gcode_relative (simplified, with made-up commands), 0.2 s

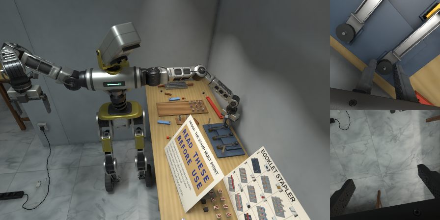R 317 -340 421, 0 0 -100, 0 100 0, 110. L 138 733 55, 0 0 -100, -84 -54 0, 31. Base. Camera 1096 109 1009, -77 14 -63, 15 99 4

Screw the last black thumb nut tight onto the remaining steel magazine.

T2 G91 G1 X-0.4 Y0.0 Z-1.9 A-0.1 B0.2 C4.3 S23.9
